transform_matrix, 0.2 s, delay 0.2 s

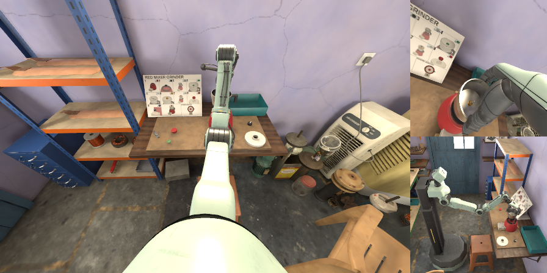R 842 -91 269, -1 1 -100, 97 -23 -1, 113, tips 19 -11 148, 28 120 149, 5 122 150, -16 116 145. Base. Head 0 46. Camera 111 0 665, 69 0 -72, 0 -100 0
matrix: 0.226 0.974 -0.007 0.842 0.974 -0.226 0.013 -0.091 0.011 -0.010 -1.000 0.269; gripper: 0.113; thumb: 0.019 -0.011 0.148; index: 0.028 0.120 0.149; middle: 0.005 0.122 0.150; ring: -0.016 0.116 0.145
base: 0.000 0.000 0.000
head: -0.001 0.803

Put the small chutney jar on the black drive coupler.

matrix: 0.372 0.928 0.003 0.852 0.928 -0.372 0.003 -0.107 0.004 0.002 -1.000 0.255; gripper: 0.098; thumb: 0.018 0.035 0.151; index: 0.026 0.092 0.152; middle: 0.006 0.106 0.150; ring: -0.015 0.110 0.146
head: -0.004 0.803
